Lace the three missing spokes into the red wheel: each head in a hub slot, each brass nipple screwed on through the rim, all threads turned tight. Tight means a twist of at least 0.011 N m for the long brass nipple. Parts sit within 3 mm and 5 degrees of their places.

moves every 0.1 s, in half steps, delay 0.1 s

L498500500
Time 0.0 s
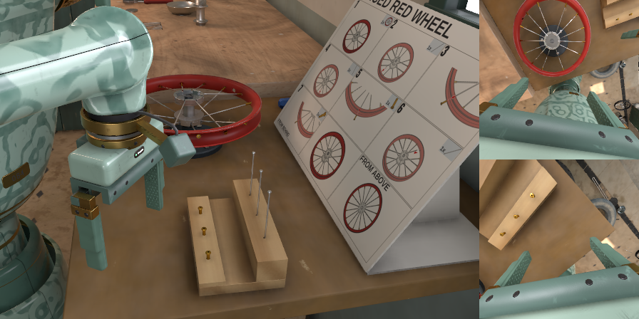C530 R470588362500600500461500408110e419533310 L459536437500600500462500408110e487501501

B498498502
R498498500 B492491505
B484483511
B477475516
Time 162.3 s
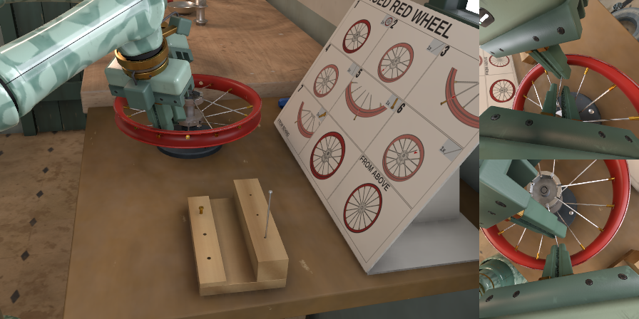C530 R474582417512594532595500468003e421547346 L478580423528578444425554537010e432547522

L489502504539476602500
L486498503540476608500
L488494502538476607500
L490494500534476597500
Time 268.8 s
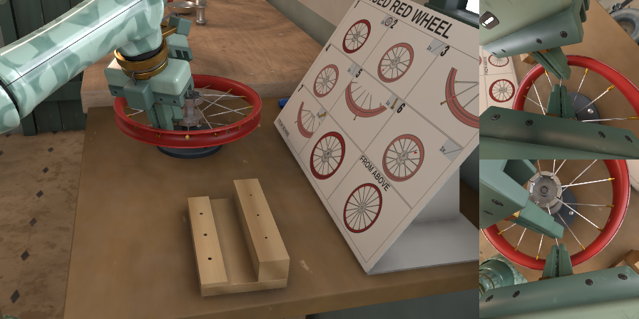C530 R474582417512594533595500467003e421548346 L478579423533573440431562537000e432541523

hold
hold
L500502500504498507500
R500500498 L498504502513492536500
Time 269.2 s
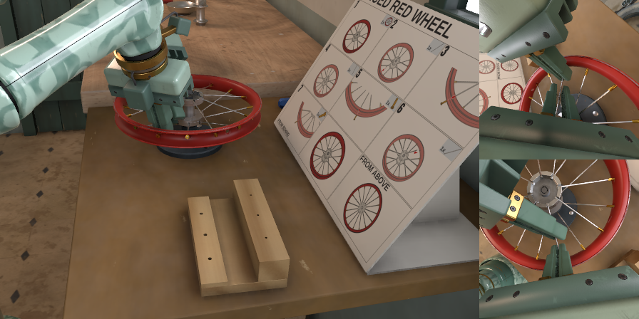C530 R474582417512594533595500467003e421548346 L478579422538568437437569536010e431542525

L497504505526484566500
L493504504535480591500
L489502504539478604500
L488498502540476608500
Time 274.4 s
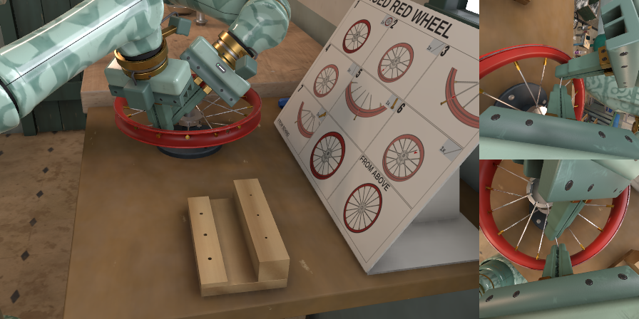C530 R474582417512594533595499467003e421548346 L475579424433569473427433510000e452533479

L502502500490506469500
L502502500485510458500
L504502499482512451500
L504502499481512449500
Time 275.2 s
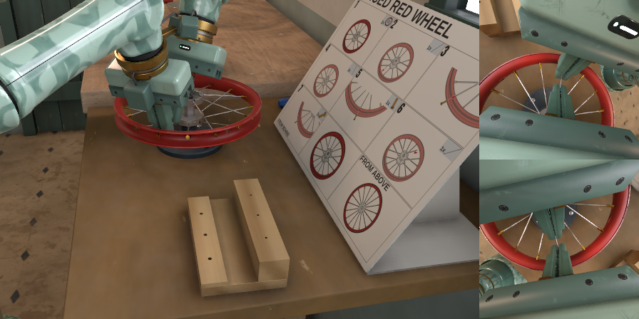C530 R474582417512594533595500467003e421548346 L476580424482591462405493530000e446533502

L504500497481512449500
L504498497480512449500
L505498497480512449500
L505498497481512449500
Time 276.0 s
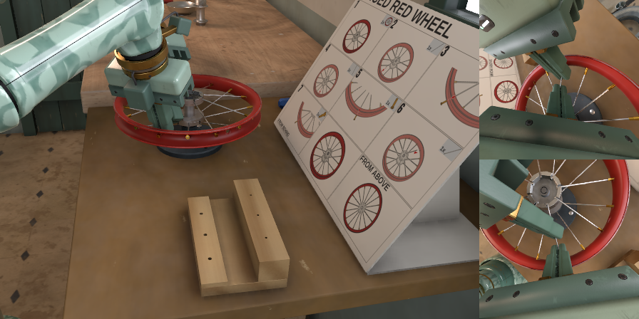C530 R474582417512594533595499467003e421548346 L478579423536570439434566537000e432540523

L500500498
L500500500
L500500502504496511500e510486490
L498504502517490542500
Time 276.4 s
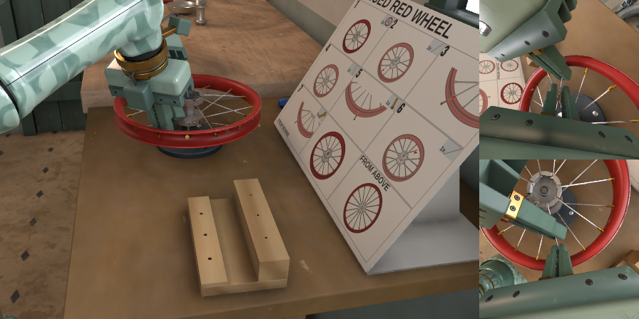C530 R474582417512594533595499467003e421548346 L478579423538568437436568536010e430542525

L496506503527484574500
L493504504535480595500
L489500504539476604500
L486496503540476608500
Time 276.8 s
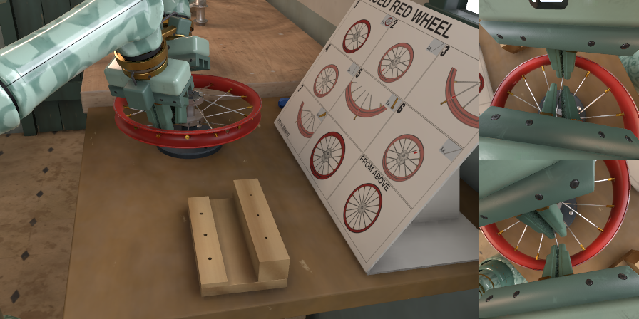C530 R474582417512594533594499467003e421548346 L477581424498590456407515534010e440536513

L488494500538476607500
L490492500534478595500
L491492498525484574490
L495494497514490540500
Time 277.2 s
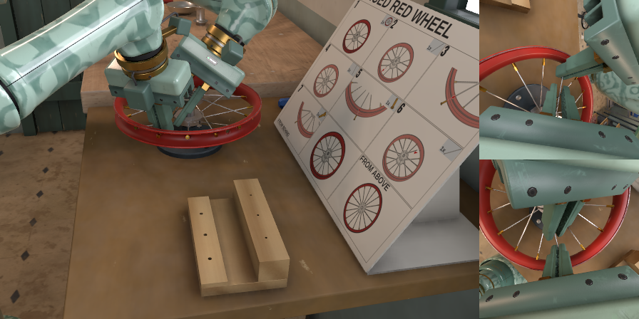C530 R474582417512594533595500467003e421548346 L475580424440575472420441514010e451532487

hold
L498498498500500500500
L498500498499502494500
L500500498494504483500
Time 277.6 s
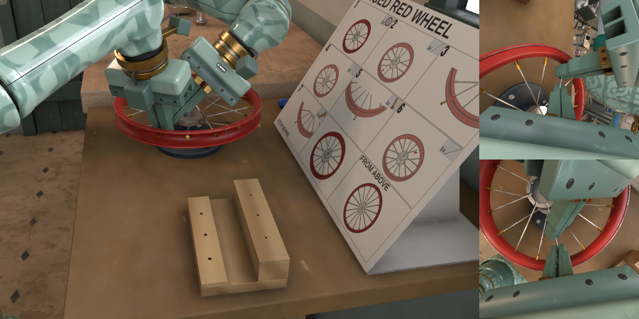C530 R474582417512594533595499467003e421548346 L475579424433569473427432510000e452533479

L500502498490508471500
L502502498485510458500
L504502497482512451500
L504502497481512447500
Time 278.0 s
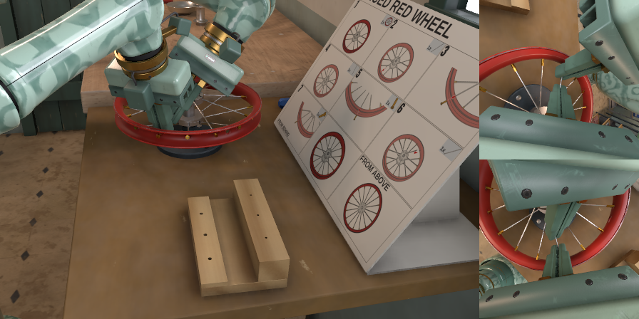C530 R474582417512594533595500467003e421548346 L475580424450581470414453519000e451532488

L504502497481512447500
L504502497481512449500
L504500497481512449500
L503500495481512449500
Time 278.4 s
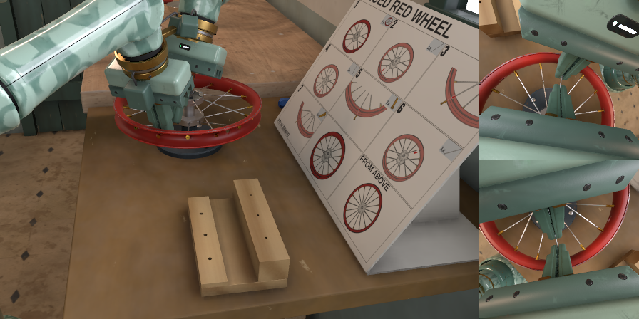C530 R474582417512594533595499467003e421548346 L476580424482591462405494530000e446532502

L503500495481512449500
L503500495481512449500
L503500495480512449500
L503500495480512449500e466516546
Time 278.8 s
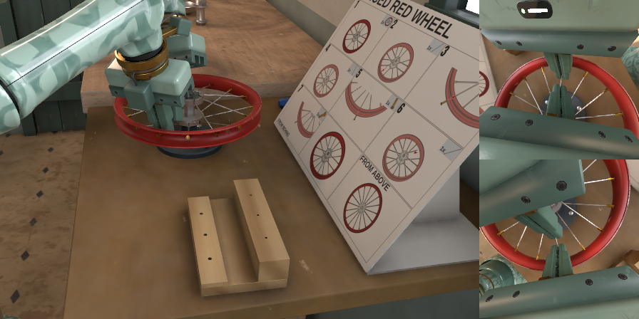C530 R474582417512594533595499467003e421548346 L477580423514586450414535537000e439535514

L503498495482512453500
L503498495486510460500
L501498496488506470510
L501500496493504485500
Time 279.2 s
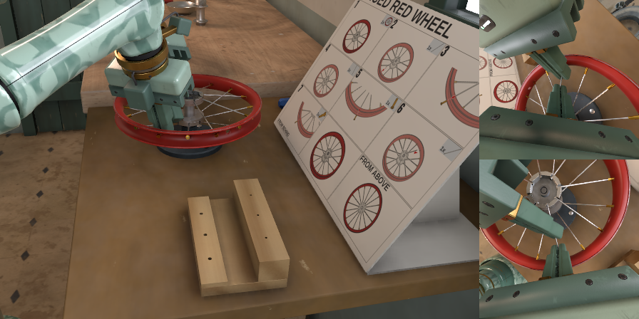C530 R474582417512594533595499467003e421548346 L478579423536571439434565537000e432539523

L499500496
hold
hold
hold
L500504502513490534500
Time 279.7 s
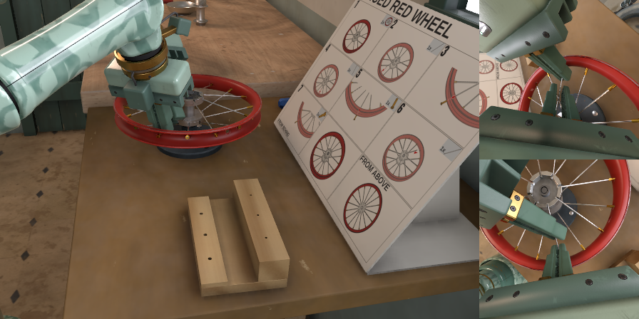C530 R474582417512594533595500467003e421548346 L478579423538568437437569536010e431540525

L499506504526482570500
L495504503535478593500
L489502504539476604500
L486498503540476608500
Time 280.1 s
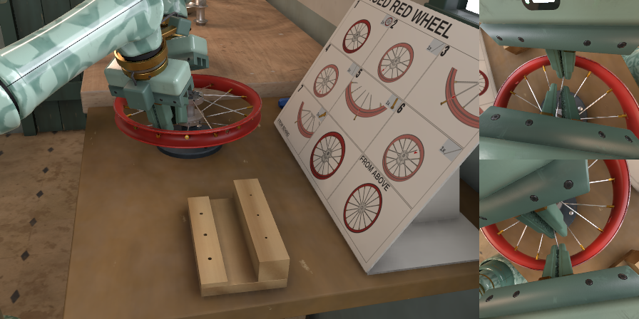C530 R474582417512594533595499467003e421548346 L477581424502589455408520534010e439536514

L486494501538476607500
L488492500532478598500
L492490500526482580490
L495492497516490548500
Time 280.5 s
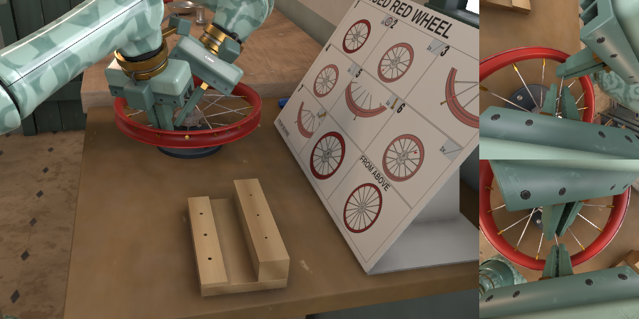C530 R474582417512594533595499467003e421548346 L475580424442576472419444515007e451532489

hold
hold
L500498498499500496500
L500500498497502486500
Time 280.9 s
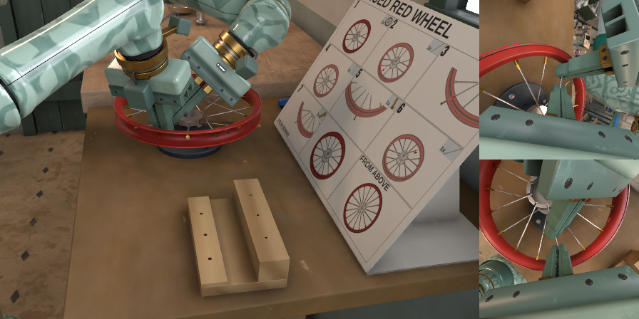C530 R474582417512594533594499467003e421548346 L475579424433569473427432510000e452533479

L502500498491506473500
L502502498485510458500
L503500495484512450500
L503500495481512447500
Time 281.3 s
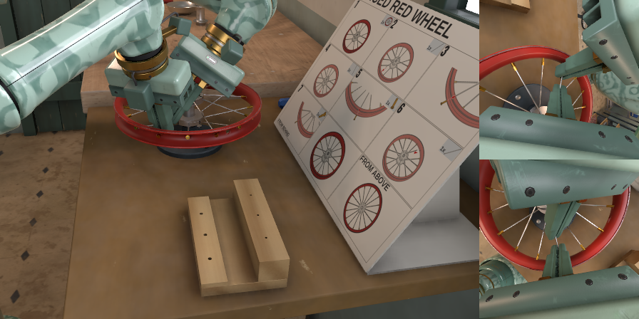C530 R474582417512594533595500467003e421548346 L475580424448580471414452518000e451532487

L505500495481512447500
L505500495481512447500
L505498495481512447500e473500560
L503498495481512447500
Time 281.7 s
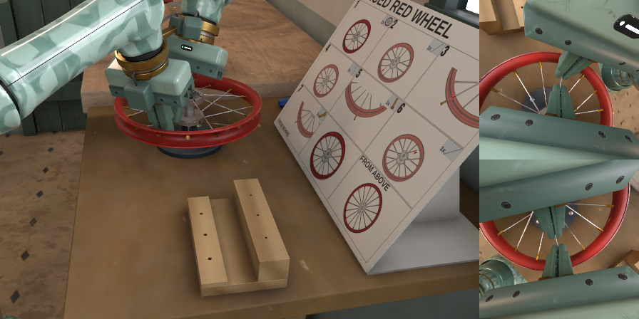C530 R474582417512594533595499467003e421548346 L476580424480591463405491529000e446532502

L503498495481512447500
L503498495481512447500
L503498495481512449500
L503498493481512449500
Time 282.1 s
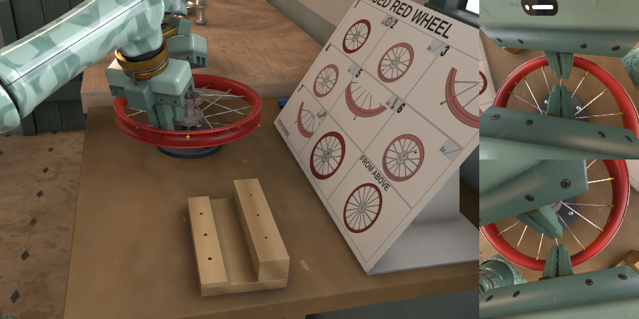C530 R474582417512594533595499467003e421548346 L477580424512586451413533536000e439534514

L503498493481512449500
L501496494483510456500
L501498494487508468510
L499498494492504481500
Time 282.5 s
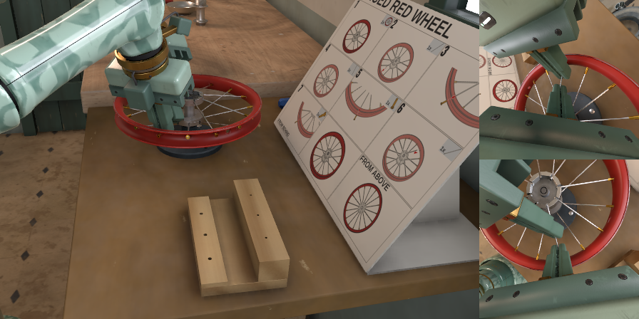C530 R474582417512594533595499467003e421548346 L478580423536571439433565536001e432539523

hold
L500500500500500500500
L500500502503498505500
L498502502513492534500
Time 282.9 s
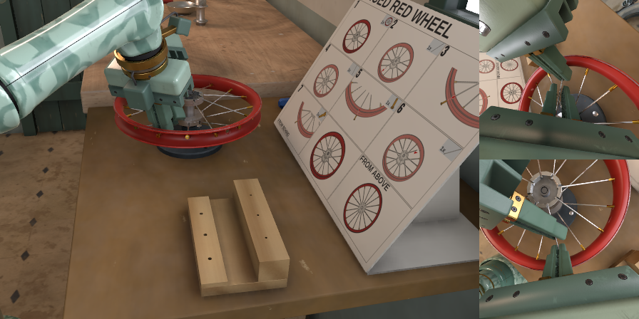C530 R474582417512594533595499467003e421548346 L478580423538568438437568536010e431540524

L497504505526484568500e546462446
L495504503535480593500
L489502504537476605500
L486498503538476609500
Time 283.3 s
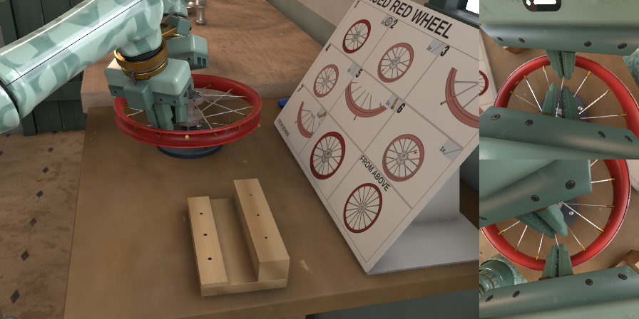C530 R474582417512594533595499467003e421548346 L477581423502589455408519535010e439534514

L486494503538476607500
L488492500534478597500
L492492500528482580490
L495494497515488546500
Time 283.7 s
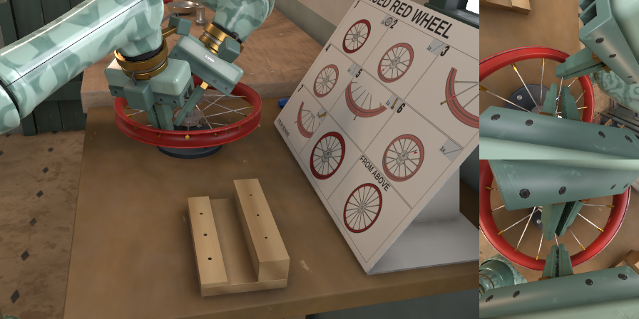C530 R474582417512594533595499467003e421548346 L475580424442576472419444515007e450531489

L497498496505496515500
hold
L500500498499500496500
L500500498495502485500
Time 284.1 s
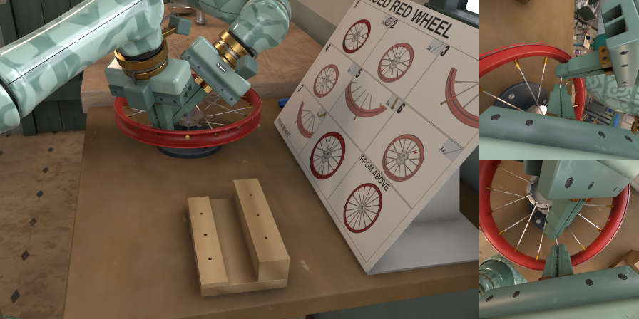C530 R474582417512594533595499467003e421548346 L475579424433569473427432510000e452533479

L502502498491506473500
L502502498488510460500
L504502497484512450500
L503502495481512447500
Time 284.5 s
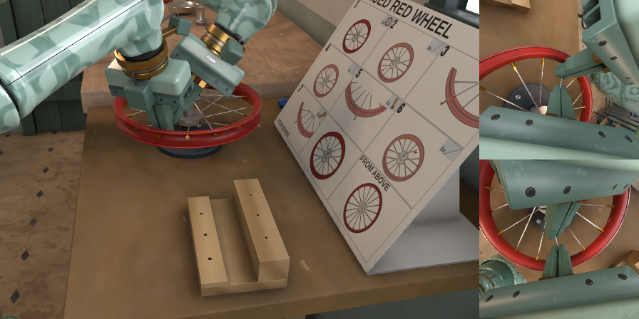C530 R474582417512594533595499467003e421548346 L475580424449581471414452518000e451531487

L503500495481512447500
L503500495481512449500
L503500495481512449500
L503500495481512447500
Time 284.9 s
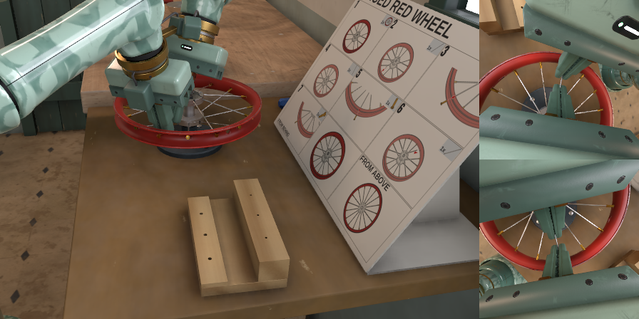C530 R474582417512594533595499467003e421548346 L476580424480591463405491530000e446531502

L505500495481512447500
L505498495481512449500
L505498495480512449500
L503498493479512447500
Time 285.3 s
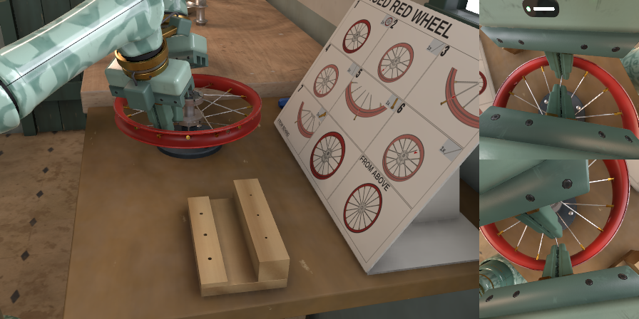C530 R474582417512594533595499467003e421548346 L477580424512587451413532536000e440534514

L503498493481512449500e468516541
L503498493485510456500
L501498494487508468510
L499498494492504481500
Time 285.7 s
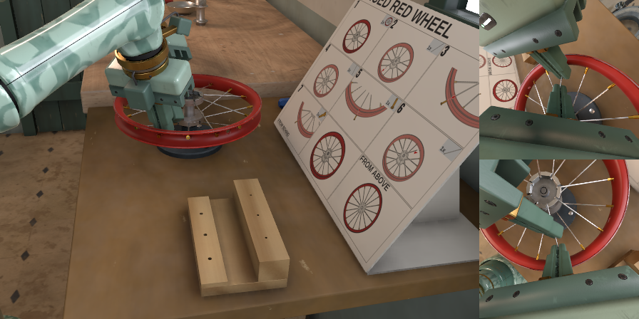C530 R474582417512594533595499467003e421548346 L478579423536571440433565537000e432537523

hold
L500500500500500500500
L500502502503500505500
L500504502513492534500
